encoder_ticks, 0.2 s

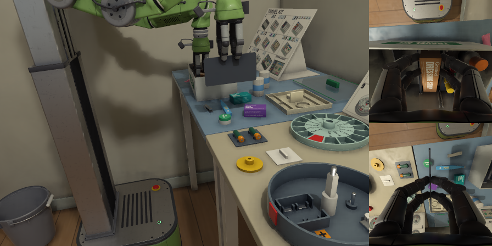R joints 22 -25 81 60 113 156 6, 435 -338 996, 0 0 -100, 8 100 0, 0, tips 18 -7 146, 18 7 146, -18 7 146, -18 -7 146. L joints -29 -20 69 46 43 -122 -23, 418 5 865, -6 1 -100, 8 100 1, 35, tips 19 25 146, 18 -26 146, -18 -26 146, -18 26 146. Torso joints 780. Base. Camera 207 -1065 1147, 10 91 -41, 98 -16 -11
2294,1767,2966,2727,3334,3824,2113,0,18,-7,146,18,7,146,-18,7,146,-18,-7,146,1717,1826,2828,2575,2540,658,1782,35,19,25,146,18,-26,146,-18,-26,146,-18,26,146,780,0,0,2048

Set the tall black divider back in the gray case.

2294,1767,2967,2727,3334,3824,2113,0,18,8,139,18,-13,136,-18,-12,136,-18,11,136,1719,1825,2821,2578,2534,668,1775,20,19,9,141,18,-3,139,-18,-4,139,-18,3,139,780,0,0,2048
